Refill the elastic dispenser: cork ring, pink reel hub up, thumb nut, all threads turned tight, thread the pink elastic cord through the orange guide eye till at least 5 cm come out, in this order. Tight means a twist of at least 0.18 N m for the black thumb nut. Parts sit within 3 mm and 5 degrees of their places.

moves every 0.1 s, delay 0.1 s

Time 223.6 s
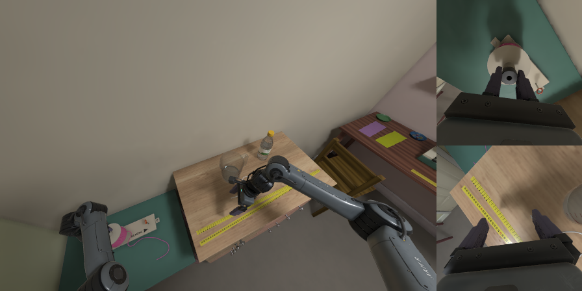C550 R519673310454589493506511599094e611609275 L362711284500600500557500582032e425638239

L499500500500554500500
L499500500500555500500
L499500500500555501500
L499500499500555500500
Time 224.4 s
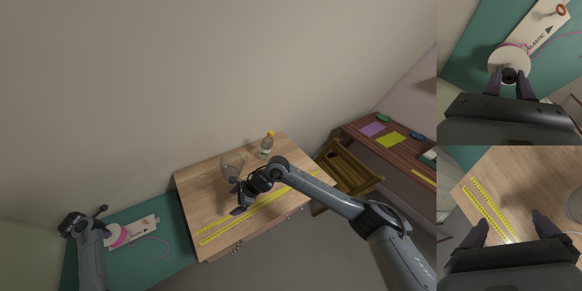C550 R519673310454589493506511599094e611609275 L362711284500600500579500438032e424646223

L499499499500555501500
L499499499500555501500
L499499499500555500500
L499499500500555500500
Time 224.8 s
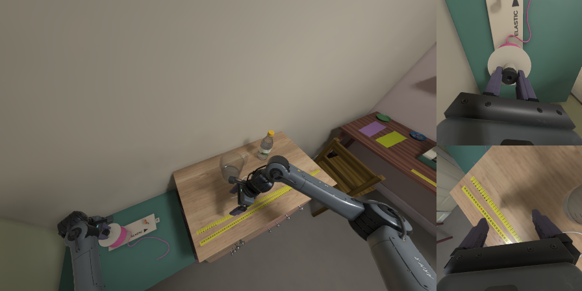C550 R519673310454589493506511599094e611609275 L362711284500600500507500400032e423648219

L499499499500555500500
L499499499500555500500
L499499499500555500500
L499499499500555500500
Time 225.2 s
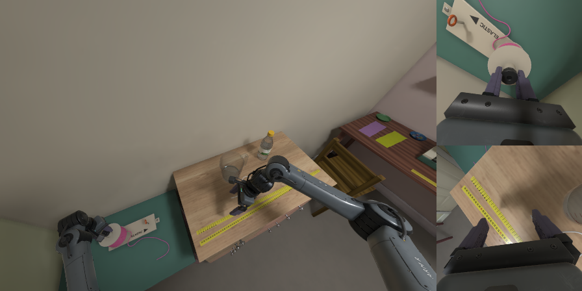C550 R519673310454589493506511599094e611609275 L362711284500600500431500428032e422648217

L499499499500555500500
L499499499500555500500e486495501
L499499499500555500500
L499499499500555500500
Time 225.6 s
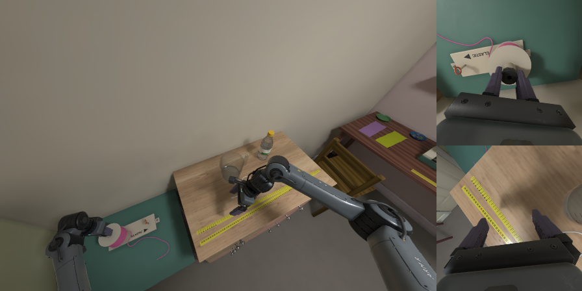C550 R519673310454589493506511599094e611609275 L362711284500600500400500503032e417646217

L499499499500555500500
L499499499500555500500
L499499499500555500500
L499499499500553500500
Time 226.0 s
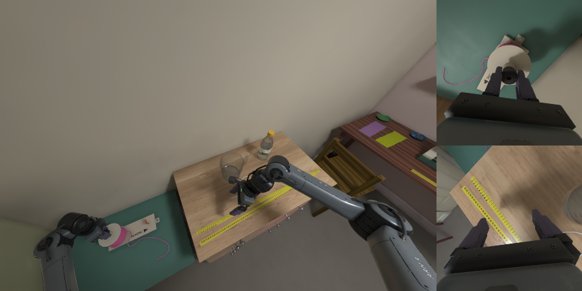C550 R519673310454589493506511599094e611609275 L362711284500600500435500576032e410642218

L499499499500547500509
L499499499499529500500
hold
hold
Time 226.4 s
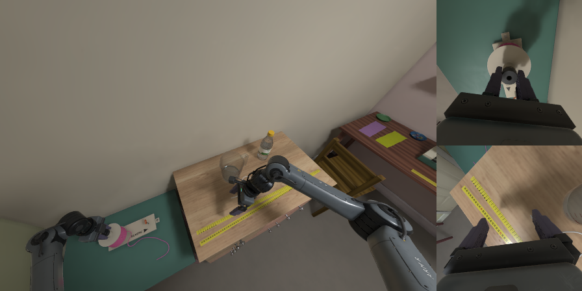C550 R519673310454589493506511599094e611609275 L362711284500600500494500600032e402638218

hold
L500499500500500500500
L500500500500497500500
L500500500500480500500
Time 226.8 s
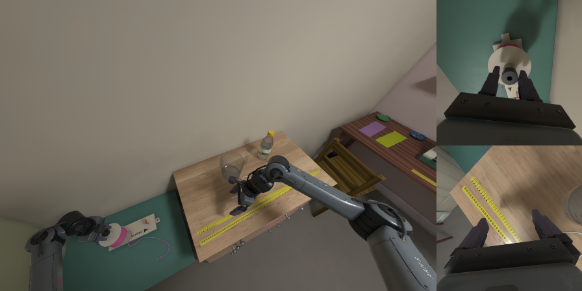C550 R519673310454589493506511599094e611609275 L362711284500600500495500600041e402638218

L500500500500461500500
L501501501500451500500e523513500
L501501500500447500500
L501501499500446500500
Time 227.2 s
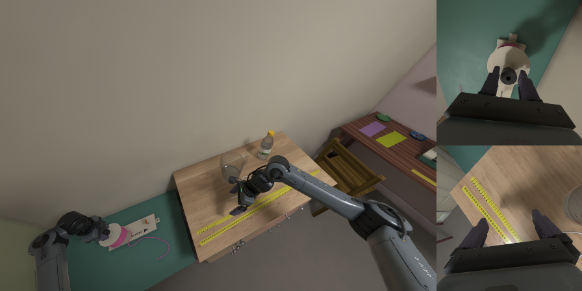C550 R519673310454589493506511599094e611609275 L361711284500600500447500585041e408641218

L500500500500446501500
L500499500500446501500
L501500500500446500500
L500500500500446500500
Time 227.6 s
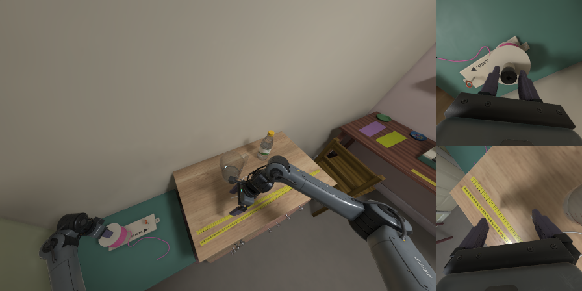C550 R519673310454589493506511599094e611609275 L362711284500600500402500518041e416646217

L499500500500446500500
L500500500500446500500
L500500500499447500500
L500500500499447501500
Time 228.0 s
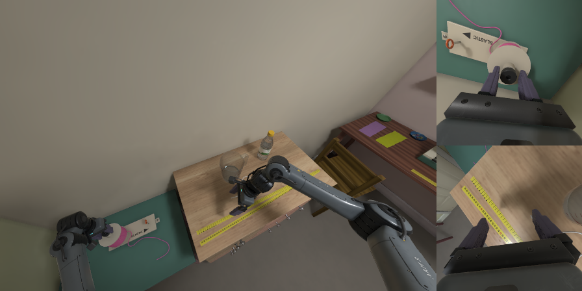C550 R519673310454589493506511599094e611609275 L362711284501600500421501438041e421647217

L500500501500446501500
L500501500500446500500
L500500500500446500500
L500499500500446501500
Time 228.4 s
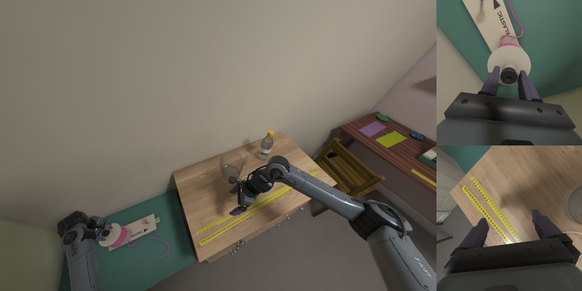C550 R519673310454589493506511599094e611609275 L362711284500600500493500400041e423648219

L500500500500446500500
L500500500500447500500
L499499501499446500500
L500500500499446500500
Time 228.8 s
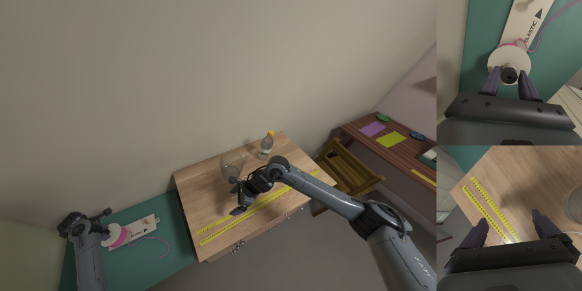C550 R519673310454589493506511599094e611609275 L362711284500600500569500428041e424647222

L500500500500446501500e500495511
L500500500500446501500
L500500499500447500500
L500499501500447500500
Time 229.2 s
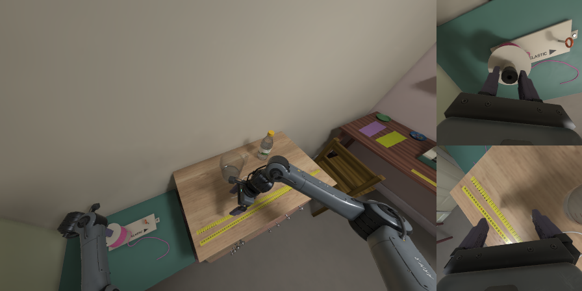C550 R519674310454589493506511599094e611609275 L362711284500600500600500503041e424644228

L500500500500447500500
L500500500500448500500e501488520
L500500500499454500500
L500500500499473500500
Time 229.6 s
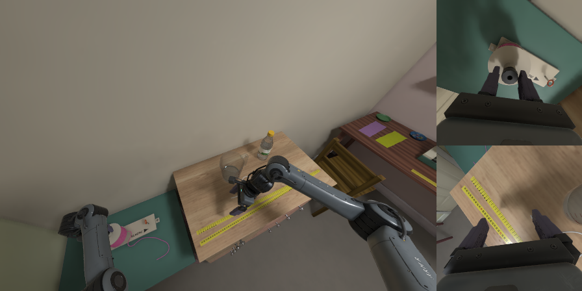C550 R519673310454589493506511599094e611609275 L362711284500600501566500575041e425639237

hold
L500500499500499500500
L500500500500500500489
hold
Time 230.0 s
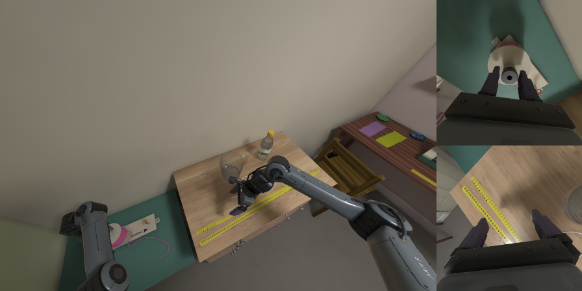C550 R519673310454589493506511599094e611609275 L362711284500600500546500589041e425637240

hold
hold
hold
hold
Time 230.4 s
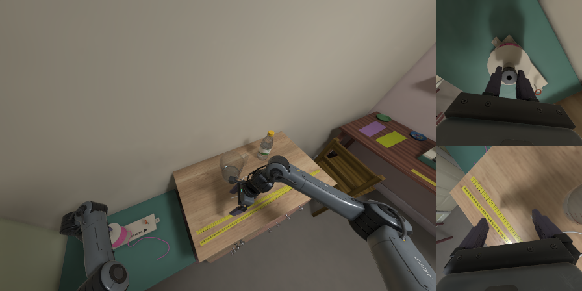C550 R519673310454589493506511599094e611609275 L362711284500600500546500589032e425637240

L499500499500500500497
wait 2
L499500500500521500500
L499500500500542500500e497512482
L499500499500551500500
L499500499500554500500
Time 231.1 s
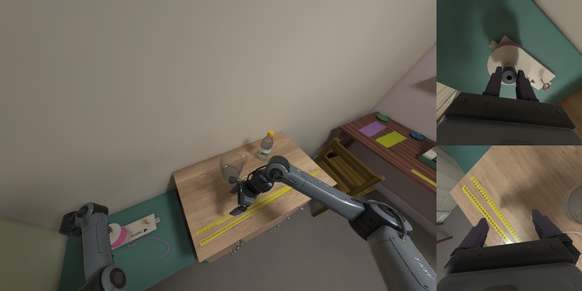C550 R519673310454589493506511599094e611609275 L362711284500600500571500571032e424639236

L499500499500555500500
L499500499500555500500
L499500499500555500500
L499500499500555500500
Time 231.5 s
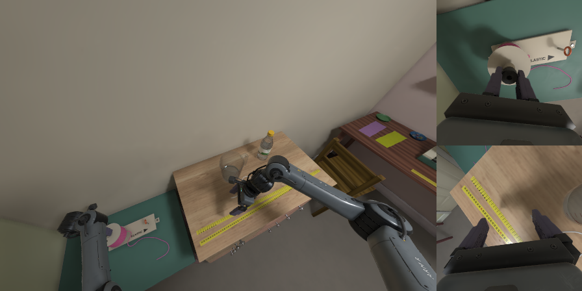C550 R519673310454589493506511599094e611609275 L362711284500600500600500496032e424644228

L499500499500555500500
L499500499500555500500
L499500499500555500500
L499500499500555500500
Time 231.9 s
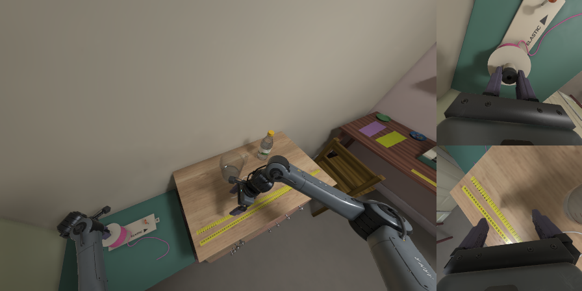C550 R519673310454589493506511599094e611609275 L362711284500600500564500423032e424647222

L499500499500555500500
L499500499499555500500
L499500499499555501500
L499500499500555500500
